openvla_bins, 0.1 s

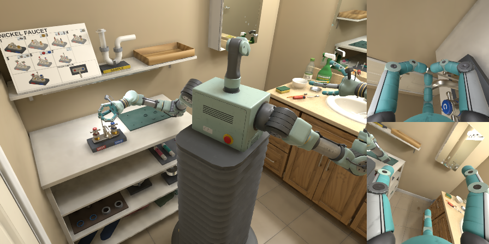R 633 -191 1105, -52 -37 77, 85 -26 45, 142, tips 0 -82 147, 71 41 147, -71 41 147. L -462 -26 1348, -65 50 -56, -60 12 79, 10, tips 0 14 131, 10 -5 132, -12 -6 131. Base. Camera 861, -1 -84 -54

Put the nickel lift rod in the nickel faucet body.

128 128 128 128 128 128 255 128 128 128 128 128 128 128 128 128 129 128 128 128 128 128 0 128 128 128 128 128 128 128 128 128 128 128 128
